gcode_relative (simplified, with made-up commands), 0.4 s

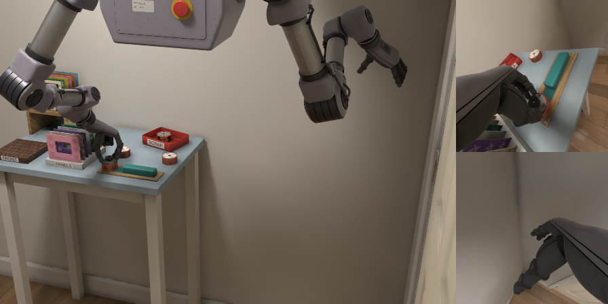R 535 -443 341, 46 15 -87, 13 -99 -10, 96, tips 15 -12 123, 26 105 124, 5 106 125, -16 106 122, -40 102 103. L 305 373 49, -2 0 -100, -82 58 2, 34, tips 15 -22 124, 23 -72 125, 5 -71 125, -11 -40 65, -27 -38 59. Base. Camera -1211 -495 816, 88 27 -40, 29 -96 1

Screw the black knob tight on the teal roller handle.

T2 G91 G1 X0.5 Y-1.0 Z-0.2 A-0.3 B-0.2 C41.3 S34.4
